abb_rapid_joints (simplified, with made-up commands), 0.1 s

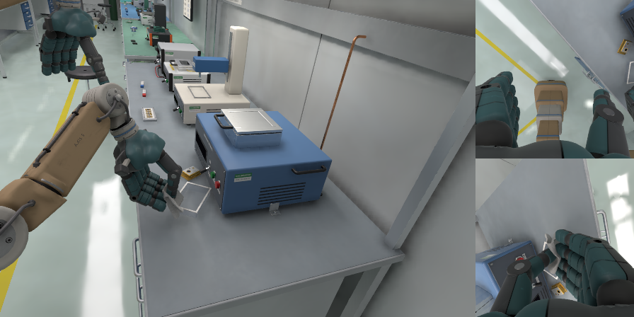R joints 17 29 102 3 -106 -114, 521 -481 904, 21 -44 -87, -37 79 -49, 0, tips 0 -9 181, 43 12 184, 14 12 184, -14 12 184, -43 12 184. L joints 84 -8 37 14 -113 121, 645 -63 1102, 0 0 -100, 0 -100 0, 156, tips 0 97 180, 43 -93 183, 14 -93 183, -14 -93 183, -43 -93 183. Torso joints 562. Camera 39 -860 1388, 80 31 -52, 43 -90 11
T_ROB_R: MoveAbsJ [17.1,29.3,102.3,2.7,-106.3,-114.1], v10, fine, tool0;
T_ROB_R: g_MoveTo 0.0;
T_ROB_R: Set_thumb [0.0,-9.5,180.5];
T_ROB_R: Set_index [42.7,11.7,183.8];
T_ROB_R: Set_middle [14.2,11.7,183.8];
T_ROB_R: Set_ring [-14.2,11.7,183.8];
T_ROB_R: Set_little [-42.7,11.7,183.8];
T_ROB_L: MoveAbsJ [83.7,-7.7,37.4,13.7,-112.9,121.3], v10, fine, tool0;
T_ROB_L: g_MoveTo 156.4;
T_ROB_L: Set_thumb [0.0,96.6,180.2];
T_ROB_L: Set_index [42.7,-93.4,183.4];
T_ROB_L: Set_middle [14.2,-93.4,183.4];
T_ROB_L: Set_ring [-14.2,-93.4,183.4];
T_ROB_L: Set_little [-42.7,-93.4,183.4];
Set_torso [561.9];

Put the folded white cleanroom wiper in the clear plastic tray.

T_ROB_R: MoveAbsJ [25.8,28.3,89.9,2.1,-106.2,-109.6], v500, fine, tool0;
T_ROB_R: Set_thumb [0.0,1.9,175.6];
T_ROB_R: Set_index [42.7,6.3,181.9];
T_ROB_R: Set_middle [14.2,6.3,181.9];
T_ROB_R: Set_ring [-14.2,6.3,181.9];
T_ROB_R: Set_little [-42.7,5.7,181.8];
T_ROB_L: MoveAbsJ [83.7,-7.7,37.4,13.8,-113.1,121.3], v10, fine, tool0;
